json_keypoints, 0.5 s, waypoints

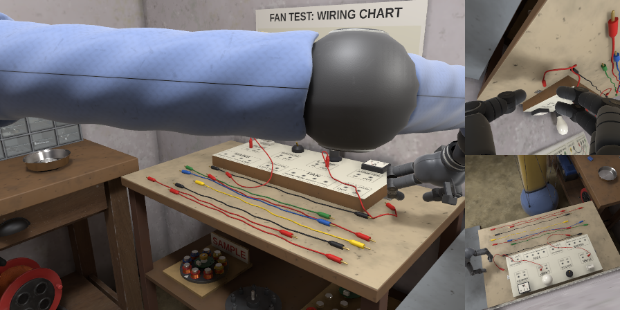R 871 -698 75, 46 51 -73, -55 80 22, 51, tips 0 -41 167, 15 32 161, -15 33 162. Base. Camera -95 -909 496, 75 58 -32, 60 -80 -4
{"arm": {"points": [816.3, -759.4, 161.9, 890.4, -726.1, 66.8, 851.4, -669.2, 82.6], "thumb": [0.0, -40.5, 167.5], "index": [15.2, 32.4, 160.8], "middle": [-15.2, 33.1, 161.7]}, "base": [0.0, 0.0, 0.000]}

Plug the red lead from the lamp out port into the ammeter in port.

{"arm": {"points": [875.8, -735.5, 168.2, 921.8, -680.6, 68.8, 886.9, -648.7, 82.4], "thumb": [0.0, -25.9, 158.4], "index": [15.2, 24.2, 160.5], "middle": [-15.2, 24.1, 159.7]}, "base": [-0.2, -0.1, -0.002]}
